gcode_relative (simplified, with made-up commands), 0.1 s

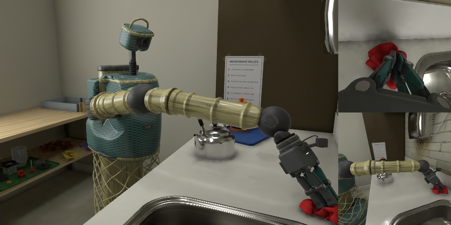R 1187 -95 45, 65 7 -76, 10 -99 0, 7. Camera 1461 -789 407, -79 58 -21, 60 80 0

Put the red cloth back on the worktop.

G91 G1 X0.0 Y0.1 Z-0.4 A0.0 B0.0 C0.0 S6.2
